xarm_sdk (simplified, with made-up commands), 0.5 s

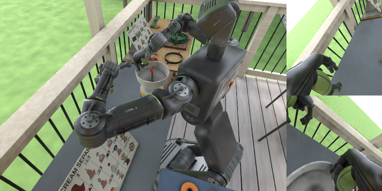R 401 36 325, 0 0 -100, 95 32 0, 0, tips 21 44 80, 18 48 124, 6 44 75, -10 40 66, -23 38 60. L 423 258 311, -1 0 -100, -98 18 1, 33, tips 15 -22 124, 23 -70 125, 6 -71 125, -10 -40 66, -21 -39 60. Base. Camera -175 636 964, 47 -51 -72, -74 -67 -1
right.set_servo_cartesian([401.5, 36.4, 325.2, -179.8, 0.1, 108.8])
right.set_gripper_position(0)
right.move_thumb(21.2, 44.2, 80.2)
right.move_index(17.6, 48.2, 124.3)
right.move_middle(6.0, 43.5, 74.6)
right.move_ring(-10.0, 40.3, 66.1)
right.move_little(-22.6, 38.3, 60.2)
left.set_servo_cartesian([423.5, 257.5, 310.7, 179.5, -0.2, -100.6])
left.set_gripper_position(297)
left.move_thumb(14.8, -22.3, 124.3)
left.move_index(23.4, -70.4, 124.9)
left.move_middle(6.0, -71.1, 125.2)
left.move_ring(-10.0, -40.0, 65.8)
left.move_little(-21.0, -38.7, 60.0)
base.move(0.0, 0.0, 0.0)

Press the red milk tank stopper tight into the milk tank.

right.set_servo_cartesian([404.0, 38.1, 325.3, -179.8, 0.1, 108.8])
right.move_thumb(21.6, 44.6, 80.3)
right.move_index(16.6, 51.9, 125.2)
right.move_middle(6.1, 43.4, 74.8)
right.move_ring(-10.0, 40.4, 66.0)
right.move_little(-22.2, 38.4, 60.6)
left.set_servo_cartesian([423.5, 257.4, 310.7, 179.5, -0.2, -100.6])
left.set_gripper_position(298)
left.move_thumb(14.9, -22.3, 124.4)
left.move_index(23.5, -70.4, 125.0)
left.move_middle(5.9, -71.9, 125.1)
left.move_ring(-10.0, -40.2, 64.9)
left.move_little(-20.7, -38.6, 60.1)
base.move(0.2, 0.0, 0.0)
